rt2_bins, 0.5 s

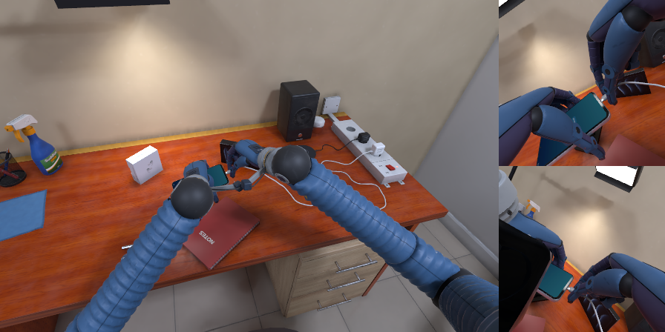R 647 -126 149, 37 32 -87, 86 23 45, 0, tips 16 33 144, 15 54 142, 6 36 75, -9 36 58. L 640 -60 109, 37 -25 -89, -93 -16 -34, 66, tips 12 0 146, 22 -85 142, 5 -77 142, -11 -81 137. Camera 93 -25 668, 72 -20 -66, -26 -97 1

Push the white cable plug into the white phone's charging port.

0 127 133 127 129 127 125 255 128 128 128 128 128 128 128 128 128 128 128 128 128 128 128 128 128 128 140 128 128 128 128 128 128 128 128 128 128 127 128
